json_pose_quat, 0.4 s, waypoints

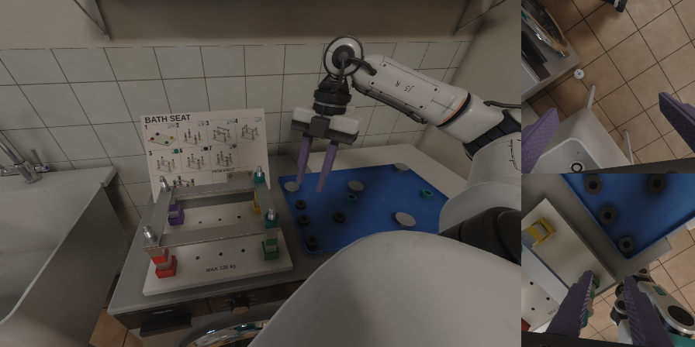R 306 -412 212, -2 16 -99, -99 -16 0, 40. L 400 239 286, 0 0 -100, -48 88 0, 128. Base. Head -46 37. Camera 131 -62 520, 56 -57 -60, -72 -70 0
{"right": {"position": [0.306, -0.412, 0.212], "rotation": [0.055, -0.759, 0.646, 0.063], "gripper": 0.040}, "left": {"position": [0.400, 0.239, 0.286], "rotation": [0.001, 0.249, -0.969, 0.001], "gripper": 0.128}, "base": [0.000, 0.000, 0.000], "head": [-0.799, 0.648]}

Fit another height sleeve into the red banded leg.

{"right": {"position": [0.282, -0.550, 0.157], "rotation": [0.023, -0.758, 0.651, 0.026]}, "left": {"position": [0.400, 0.240, 0.285]}}
